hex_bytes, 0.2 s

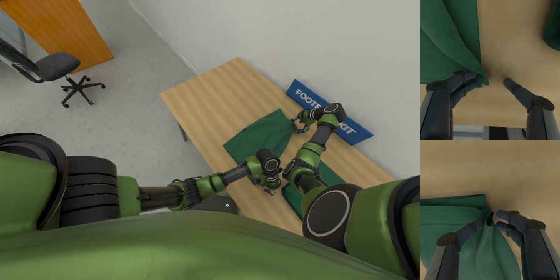R 529 742 456, 0 100 0, 57 0 -82, 19, tips 0 -17 146, 12 20 146, -12 17 147. L 264 749 121, 1 100 0, 56 0 -83, 46, tips 0 32 145, 12 -31 147, -12 -31 147. Base. Camera 773, 0 89 45, 100 0 0

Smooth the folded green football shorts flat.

7E07DC7FC800800800ED48008268008007E38008007DC800800800800800800800A2B800800800800800800800800800800800800
